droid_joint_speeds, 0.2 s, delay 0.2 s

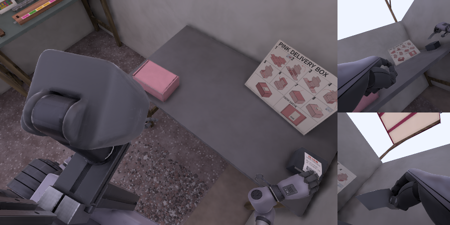R joints -11 32 82 -102 -57 133, 476 -540 984, 69 -68 -25, 17 -18 97, 0, tips 15 42 124, 21 52 125, 5 53 125, -11 48 121, -28 49 109. L joints -15 27 104 -92 41 122, 421 177 913, 31 -47 -83, -71 47 -53, 0, tips 33 -78 95, 26 -110 121, 5 -40 64, -11 -37 59, -27 -36 55. Torso joints 482. Base. Camera 132 -142 1810, 40 25 -88, 43 -90 -6

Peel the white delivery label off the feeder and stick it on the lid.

[0.00, 0.00, 0.00, 0.00, 0.00, 0.00, 1.00, 0.000, 0.000, 0.000, 0.000, 0.000, 0.000, 0.000, 0.000, 0.000, 0.000, 0.000, 0.000, 0.000, 0.000, 0.000, 0.00, 0.00, 0.00, 0.00, 0.00, 0.00, 1.00, 0.000, 0.000, 0.000, 0.000, 0.000, 0.000, 0.000, 0.000, 0.000, 0.000, 0.000, 0.000, 0.000, 0.000, 0.000, 0.000, 0.000, 0.000, 0.00]
